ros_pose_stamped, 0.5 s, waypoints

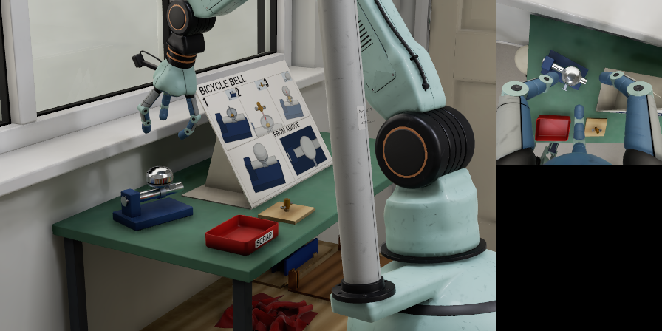R 590 88 206, 36 5 -93, 3 -100 -4, 70, tips 0 -43 146, 37 21 147, -37 21 147. Camera -856 997 612, 76 -59 -28, -62 -79 -1
pose: {position: {x: 0.5897, y: 0.0883, z: 0.2058}, orientation: {x: -0.982, y: -0.012, z: -0.185, w: 0.023}}
gripper: {position: 0.0697}
thumb: {thumb_x: 0.0000, thumb_y: -0.0429, thumb_z: 0.1462}
index: {index_x: 0.0371, index_y: 0.0213, index_z: 0.1466}
middle: {middle_x: -0.0371, middle_y: 0.0213, middle_z: 0.1466}

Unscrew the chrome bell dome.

pose: {position: {x: 0.5937, y: 0.0943, z: 0.1709}, orientation: {x: -0.960, y: 0.262, z: -0.091, w: 0.036}}
gripper: {position: 0.0700}
thumb: {thumb_x: 0.0000, thumb_y: -0.0432, thumb_z: 0.1463}
index: {index_x: 0.0373, index_y: 0.0215, index_z: 0.1466}
middle: {middle_x: -0.0374, middle_y: 0.0214, middle_z: 0.1466}
